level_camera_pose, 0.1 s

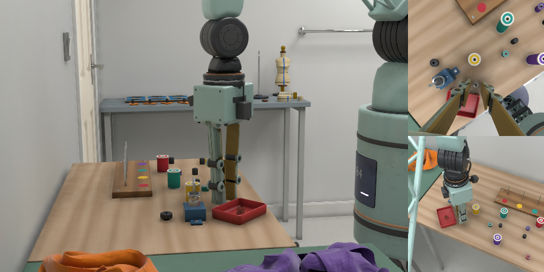R 42 354 1193, 0 100 0, 60 0 80, 32. Camera 389, 0 19 98, 100 1 0
R510588548500600500560500580032

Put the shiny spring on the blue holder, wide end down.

R511590548500600500560500580032
